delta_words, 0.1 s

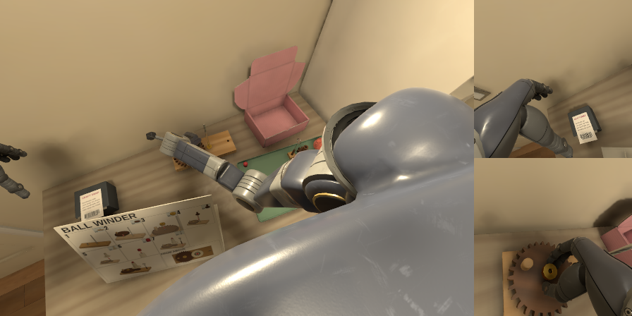R -215 733 430, -13 99 -4, 28 7 96, 32, tips 14 22 124, 25 70 126, 5 69 125, -10 41 56, -22 41 52. L -500 405 176, 0 100 0, 55 0 -84, 96, tips 15 12 123, 21 -106 124, 4 -106 125, -13 -107 122, -28 -104 102. Base. Head -33 62. Camera 795, 0 88 47, 100 0 0

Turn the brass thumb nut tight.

R left 1 away 1 ccw 24 open 1t501500500i499501500m501501500r500499506l500499503 L right 0 tipaway 0 B500500500
